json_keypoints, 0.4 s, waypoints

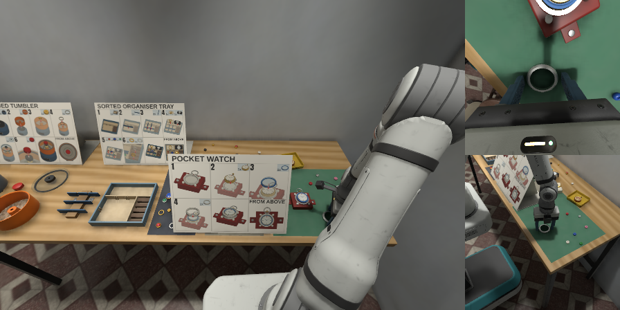R 372 -257 17, -1 1 -100, 90 -44 -1, 66. Base. Camera 6 146 716, 72 -3 -69, -5 -100 0
{"arm": {"points": [373.0, -257.5, 136.7, 333.5, -237.9, 17.0, 411.1, -275.5, 16.3]}, "base": [0.0, 0.0, 0.000]}

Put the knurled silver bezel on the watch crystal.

{"arm": {"points": [372.7, -256.7, 137.2, 342.8, -241.8, 17.3, 402.3, -271.0, 17.2]}}
